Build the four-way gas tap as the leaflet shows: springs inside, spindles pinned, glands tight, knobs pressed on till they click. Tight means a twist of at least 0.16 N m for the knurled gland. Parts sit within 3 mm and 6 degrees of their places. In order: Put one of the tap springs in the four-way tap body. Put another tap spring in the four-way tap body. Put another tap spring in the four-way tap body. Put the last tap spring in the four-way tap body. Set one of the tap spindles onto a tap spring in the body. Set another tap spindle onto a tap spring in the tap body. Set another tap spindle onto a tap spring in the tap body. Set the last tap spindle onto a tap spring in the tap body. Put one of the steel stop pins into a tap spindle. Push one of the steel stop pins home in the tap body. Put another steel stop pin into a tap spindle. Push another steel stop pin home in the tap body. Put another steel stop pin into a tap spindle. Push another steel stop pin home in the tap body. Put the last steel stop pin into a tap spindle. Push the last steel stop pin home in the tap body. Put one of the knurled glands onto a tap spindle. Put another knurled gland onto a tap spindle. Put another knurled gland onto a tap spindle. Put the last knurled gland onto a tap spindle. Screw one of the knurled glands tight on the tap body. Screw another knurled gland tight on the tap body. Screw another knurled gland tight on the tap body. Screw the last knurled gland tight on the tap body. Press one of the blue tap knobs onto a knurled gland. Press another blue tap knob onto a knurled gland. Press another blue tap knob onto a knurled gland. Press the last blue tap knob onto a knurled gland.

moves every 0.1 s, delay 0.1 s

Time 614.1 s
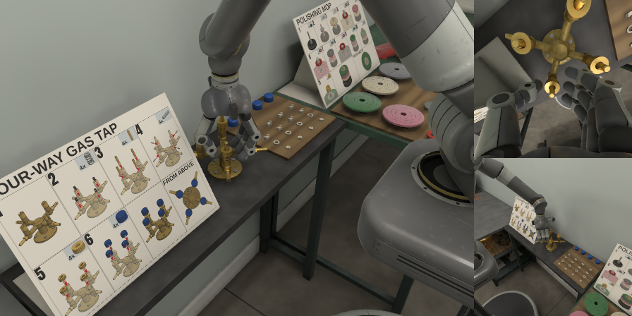C537 R497651459501600499588499548038t500468676i530530678m500530678r470530678e535514398

R500500500500456500500
R500499500500456500500
R500499500500455501500
R500500500500455501500
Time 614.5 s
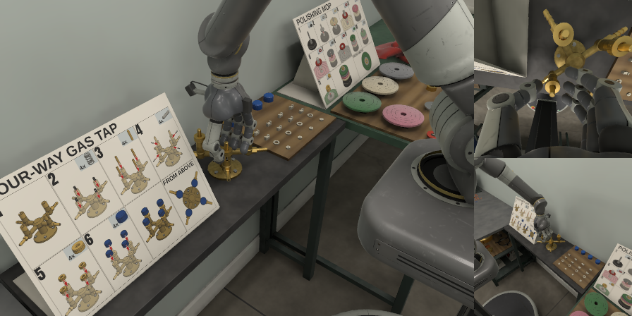C537 R497651459501600500537499593038t500468676i530530678m500530678r470530678e539512403

R500500500500456500500
R500500500500456500500
R499500500500461500500
R500500500500470500500
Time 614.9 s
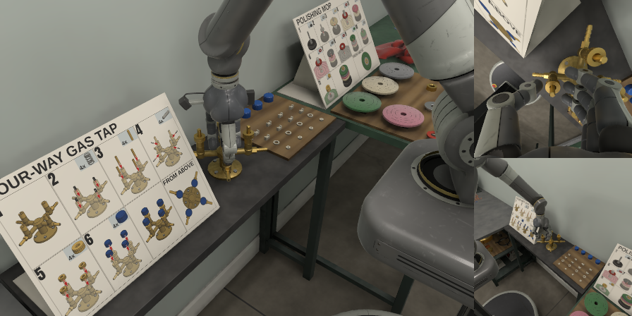C537 R497651459501600501471499596038t500468676i530530678m500530678r470530678e542510408

R500500500500482500500
R500500500500493500500
hold
R500500500500500500500
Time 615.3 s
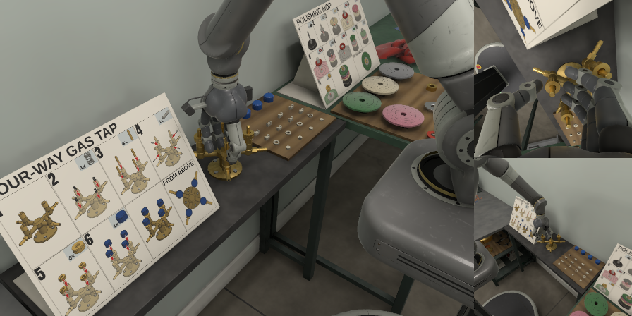C537 R497651459500600501455499590038t500468676i530530678m500530678r470530678e543510409

Rt500508500i500492500m500491500r500492500
Rt500501500i500499500m500499500r500499500
Rt500504499i500498499m500498499r500498499
Rt500504500i500495500m500495500r500495500
Ri500495500m500495500r500495500
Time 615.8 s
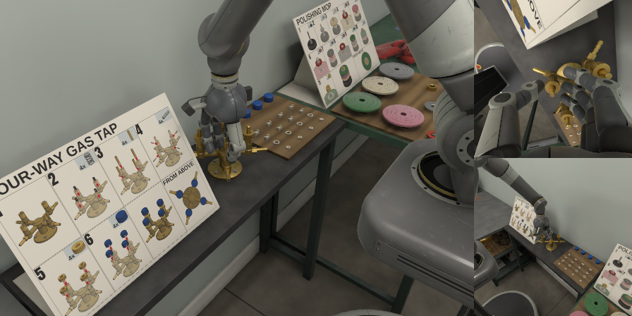C537 R497651459500600501456499590030t500472675i530526678m500526678r470526678e543510409

hold
Rt500499500i500499500m500499500r500499500
Rt500502499m500498499
Rt500505498i500499499m500497498r500499499
Rt500508498i500497499m500496499r500498499
Rt500507498m500496499
Rr500498500
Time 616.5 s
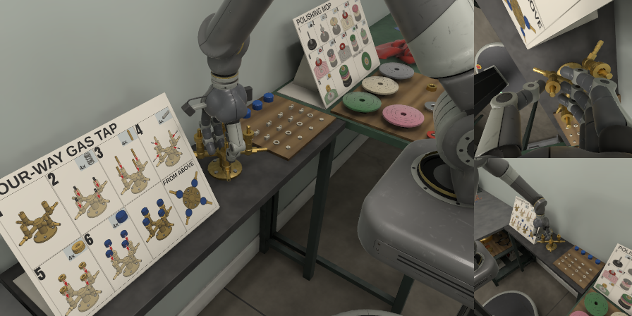C537 R497651459500600501456499590025t500475675i530520677m500524678r470521677e543510409

Rm500494499
hold
Ri500499500r500499500
hold
Rt500506498
R500500500500505500500
R500500501500513500500
R500500501500523500500r500499500
